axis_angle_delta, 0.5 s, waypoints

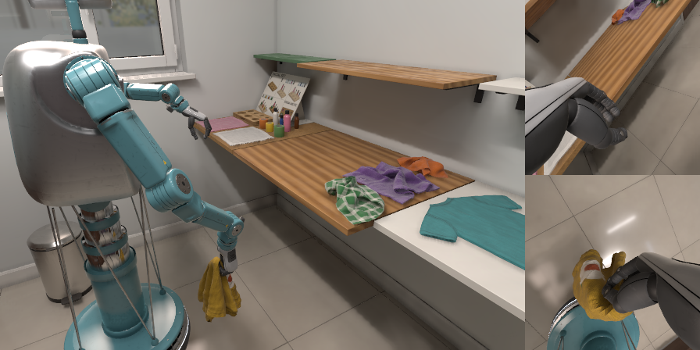R 337 -197 539, -27 70 -66, 12 -65 -75, 0, tips 24 52 118, 23 59 124, 5 37 98. L 467 262 883, 2 -5 -100, -94 33 -3, 23, tips 15 -28 124, 21 -67 126, 4 -66 125. Base. Camera 20 -1112 1328, 44 80 -41, 87 -49 -2

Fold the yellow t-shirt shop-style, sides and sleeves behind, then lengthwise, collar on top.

right position: 0.0 0.0 0.2; rotation: 0.04 -0.32 -0.95 0.4; thumb: -0.3 1.4 -0.8; index: -0.3 -1.8 -0.8; middle: 0.0 -0.3 -0.4
left position: -0.1 0.0 0.0; rotation: -0.26 -0.93 0.25 0.1; gripper: 2.3; thumb: 0.0 0.0 0.0; index: 0.0 0.0 0.0; middle: 0.0 0.0 0.0
base: 0.0 0.0 0.0
